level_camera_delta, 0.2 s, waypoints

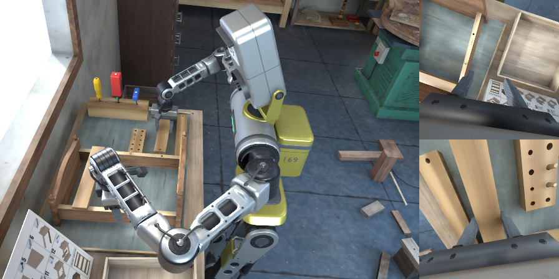R -86 1111 1282, 0 100 -2, -100 0 3, 49. L -167 904 679, 10 99 10, 12 8 -99, 65. Base. Camera 1166, 7 67 74, 99 -11 0

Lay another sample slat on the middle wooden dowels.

R497457472488500501490 L493500534518478481501
